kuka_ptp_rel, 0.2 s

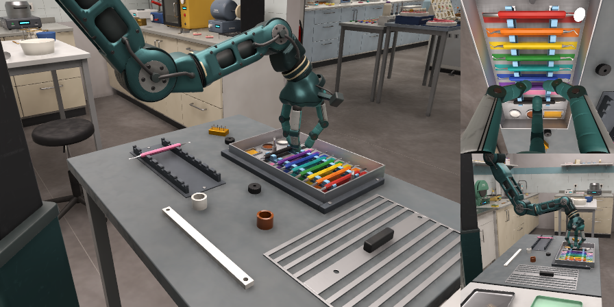R joints 49 25 81 -15 -68 -156, 391 -399 65, 0 0 -100, -31 95 0, 25, tips 0 -20 153, 18 10 153, -18 11 153. Torso joints 819. Base. Camera -418 -412 402, 89 19 -42, 20 -98 -2

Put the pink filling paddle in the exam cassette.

PTP_REL {A1 -4.25, A2 -4.99, A3 8.98, A4 -3.68, A5 -5.41, A6 4.31}
GRIP(23.1)
